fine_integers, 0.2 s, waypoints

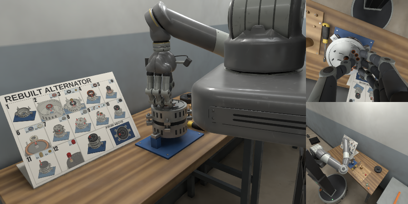R 384 -184 173, 0 0 -100, -2 100 0, 15, tips 0 -17 176, 30 15 178, 0 21 177, -30 15 179. Base. Camera 21 530 433, 47 -82 -31, -88 -48 -7
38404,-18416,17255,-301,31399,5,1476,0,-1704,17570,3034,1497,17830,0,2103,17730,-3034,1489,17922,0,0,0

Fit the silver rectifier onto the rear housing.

38408,-18422,17245,-312,31418,25,0,0,-1404,17370,3034,1397,17680,0,1942,17679,-3034,1290,17672,1,-15,-1
